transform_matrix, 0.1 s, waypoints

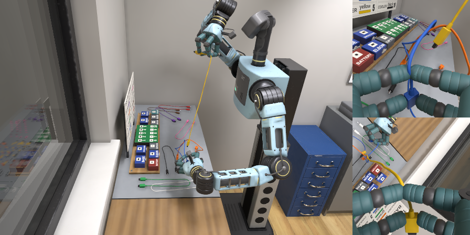R 352 183 578, 41 42 -81, 52 63 58, 0, tips 19 -12 106, 19 -2 106, -19 13 108, -19 -13 109. L 401 253 137, 23 -95 -22, -91 -29 28, 0, tips 19 5 109, 19 -7 109, -19 -12 107, -19 13 108. Base. Camera 524 1174 854, -7 -87 -48, -100 6 4
right matrix: -0.752 0.519 0.405 0.352 0.658 0.626 0.419 0.183 -0.037 0.582 -0.813 0.578; gripper: 0.000; thumb: 0.019 -0.012 0.106; index: 0.019 -0.002 0.106; middle: -0.019 0.013 0.108; ring: -0.019 -0.013 0.109
left matrix: 0.334 -0.914 0.230 0.401 -0.140 -0.289 -0.947 0.253 0.932 0.285 -0.224 0.137; gripper: 0.000; thumb: 0.019 0.005 0.109; index: 0.019 -0.007 0.109; middle: -0.019 -0.012 0.107; ring: -0.019 0.013 0.108
base: 0.000 0.000 0.000

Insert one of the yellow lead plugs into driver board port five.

right matrix: -0.754 0.522 0.399 0.352 0.656 0.630 0.415 0.192 -0.035 0.575 -0.818 0.548; thumb: 0.019 -0.004 0.099; index: 0.019 -0.015 0.092; middle: -0.019 -0.007 0.092; ring: -0.019 0.007 0.091
left matrix: 0.340 -0.910 0.236 0.401 -0.132 -0.294 -0.947 0.252 0.931 0.291 -0.220 0.137; thumb: 0.019 -0.004 0.103; index: 0.019 0.005 0.100; middle: -0.019 -0.003 0.101; ring: -0.019 0.003 0.102
